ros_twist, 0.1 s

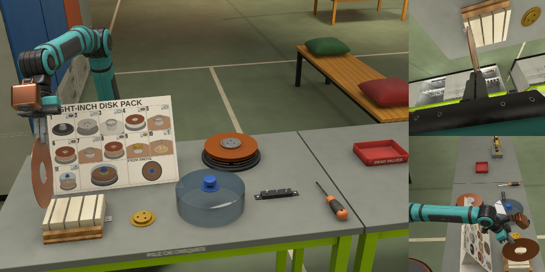R 833 122 265, 54 17 -82, -31 95 0, 1. Base. Camera 1765 792 814, -86 -18 -47, -19 98 -3

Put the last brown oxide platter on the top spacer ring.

twist: {linear: {x: -0.002, y: -0.001, z: 0.052}, angular: {x: 0.00, y: 0.00, z: 0.00}}
gripper: {position: 0.000}
cmd_vel: {linear: {x: 0.000, y: 0.000}, angular: {z: 0.00}}
